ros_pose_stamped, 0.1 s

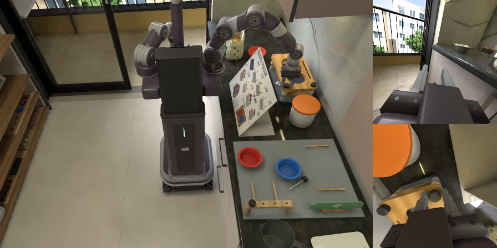R -77 -584 129, 0 -1 -100, 15 99 -1, 38. L 522 -77 -12, 87 -49 1, -49 -87 0, 36. Base. Camera -1268 -28 1260, 64 1 -77, -4 -100 -4
right_pose: {position: {x: -0.0772, y: -0.5842, z: 0.1294}, orientation: {x: 0.077, y: 0.997, z: -0.005, w: 0.001}}
right_gripper: {position: 0.0383}
left_pose: {position: {x: 0.5217, y: -0.0769, z: -0.0116}, orientation: {x: 0.681, y: -0.182, z: 0.686, w: 0.180}}
left_gripper: {position: 0.0357}
base: {forward: 0.0000, left: 0.0000, turn_left: 0.000}

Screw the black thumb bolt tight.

right_pose: {position: {x: -0.0774, y: -0.5842, z: 0.1296}, orientation: {x: -0.167, y: 0.986, z: -0.003, w: 0.002}}
left_pose: {position: {x: 0.5216, y: -0.0768, z: -0.0116}, orientation: {x: 0.680, y: -0.182, z: 0.687, w: 0.180}}
base: {forward: 0.0002, left: 0.0000, turn_left: 0.000}
